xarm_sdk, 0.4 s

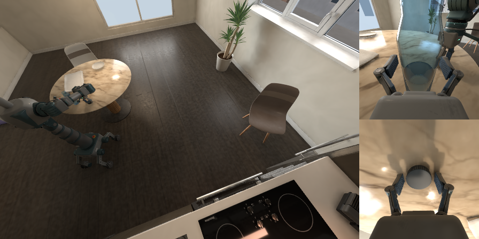R 449 -101 755, -1 0 -100, 9 100 0, 72. L 454 64 846, 70 -72 0, -72 -70 -1, 95. Base. Camera -555 -1345 1948, 51 3 -86, 0 -100 -4
right.set_servo_cartesian([448.8, -100.6, 754.6, -179.9, -0.5, 175.1])
right.set_gripper_position(637)
left.set_servo_cartesian([453.8, 64.1, 845.9, -82.5, -89.5, -143.2])
left.set_gripper_position(838)
base.move(0.0, 0.0, 0.0)

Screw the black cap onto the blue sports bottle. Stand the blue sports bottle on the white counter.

right.set_servo_cartesian([449.0, -100.9, 754.9, -180.0, -0.1, 175.0])
right.set_gripper_position(283)
left.set_servo_cartesian([454.3, 63.8, 845.8, -126.0, -89.5, -99.8])
left.set_gripper_position(484)
base.move(0.0, 0.2, 0.0)
